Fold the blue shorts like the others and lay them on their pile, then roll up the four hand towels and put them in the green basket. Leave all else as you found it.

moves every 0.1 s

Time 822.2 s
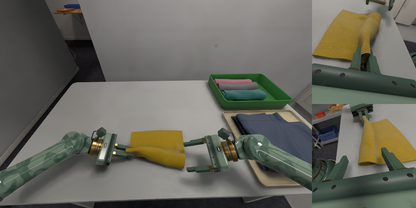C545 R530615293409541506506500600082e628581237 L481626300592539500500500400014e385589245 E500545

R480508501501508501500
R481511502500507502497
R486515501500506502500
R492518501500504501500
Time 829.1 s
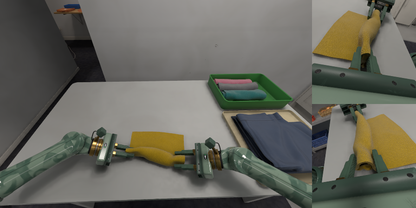C545 R522625294409539515517500599040e622590235 L481626300592539500500500400014e385589245 E500545

hold
hold
R500500500
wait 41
R500500500500500500490
R500500500500500500490
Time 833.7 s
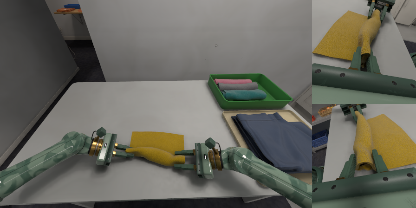C545 R522625294409539515517500599035e622590235 L481626300592539500500500400014e385589245 E500545

R500500500500500500490
hold
hold
hold
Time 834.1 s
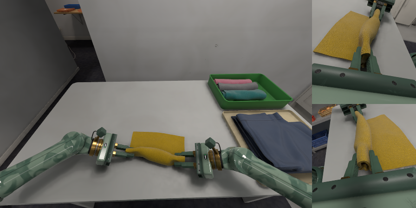C545 R522625294409539515517500599026e622590235 L481626300592539500500500400014e385589245 E500545

R500500499500500500490
R500500499500500500490
R500500500500500500494
hold
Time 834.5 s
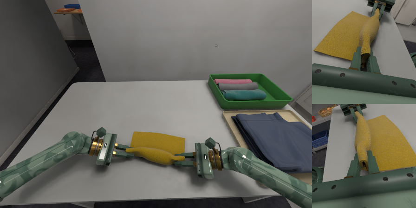C545 R522625294409539515517500599017e622590235 L481626300592539500500500400014e385589245 E500545

hold
hold
R500501499500500500492
R500501499500500500492
R500501500500500500493
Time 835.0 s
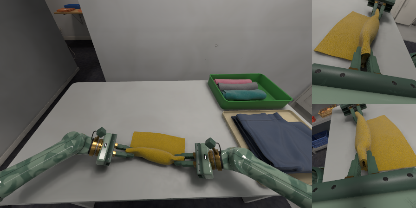C545 R522625294409539515517500599015e622590235 L481626300592539500500500400014e385589245 E500545

R501501500500500499493
R501500500500500499493
hold
R500501500
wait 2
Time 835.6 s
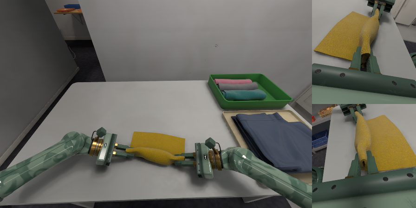C545 R522625294409539515517500599014e622590235 L481626300592539500500500400014e385589245 E500545

R501495505501497500500 L499495501
R502489510502494500500 L499489502501500500500
R502483515503490501500 L499483503503500499500
R502480517504487501500 L498480504504501499500
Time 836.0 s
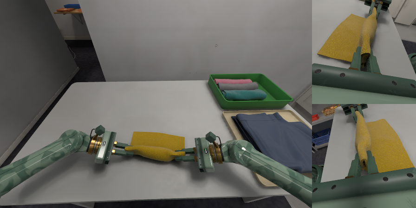C545 R523621298408538509509498600014e621590239 L481622301592539501500502400014e384587245 E500545

R502480516508488501500 L498481505507503499500
R502484513512491501500 L499484506511504498500
R501486510514493502500e494505504 L499486506514504498500
R501487509515494502500 L499487506516504498500
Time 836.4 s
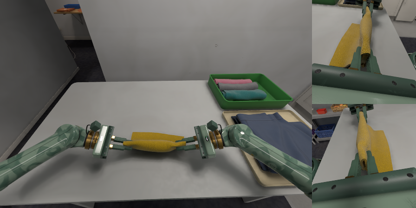C545 R523614304407536502495483598014e619590245 L480615303593536502496517402013e383586246 E500545

R500489508516495502500 L499488508516505498500
R500490508517495502500 L500490509516505498500
R501491507517495502500 L500491509516505498500e507508500
R500492506517495503500 L500492508517505498500
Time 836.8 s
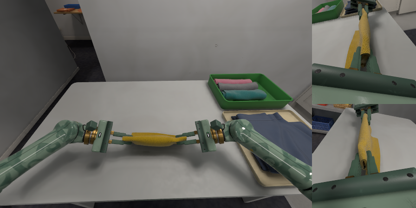C545 R524609307406533503489460591013e617592246 L480611307594533504490540409013e385588246 E500545

R500493505517495502500 L500493506516505499500
R500494505516495502500 L500494506516505499500
R500495504516495501500 L500494505516505499500
R500495504517495500500 L500495505516506500500
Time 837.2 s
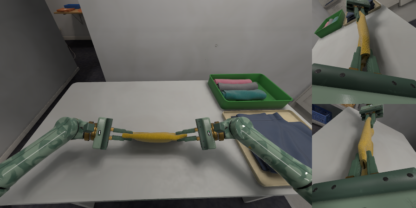C545 R524607310405529503484439578013e615594246 L480608310595530504485561422013e388591247 E500545

R500495504517494499500 L499495504516506501500
R500496505516494499500 L500496504516506501500
R500496504516494500500 L500496504516506501500
R501496504516494500500 L500496504516506501500
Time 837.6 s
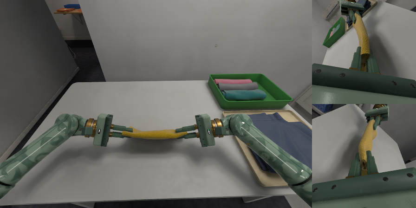C545 R523605312405530503478423559013e613595248 L480607312595530503478577440012e390592248 E500545

R501496504517494500500 L499496503516506501500
R500496504517494499500 L499496503516506501500
R500497503516494499500 L499497504516506501500
R501497503516494499500 L500497503516506501500
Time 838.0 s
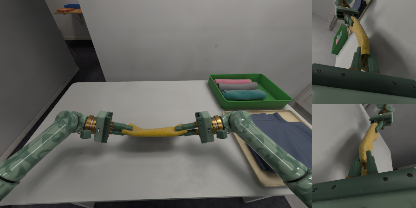C545 R523604313405530501473411537013e610596249 L480605314595530502473588462012e392593249 E500545

R501497503516494500500 L500497503516506500500
R501497502515494500500 L499498502515506500500
R500499501510496499500 L499499501510504501500
L499499500
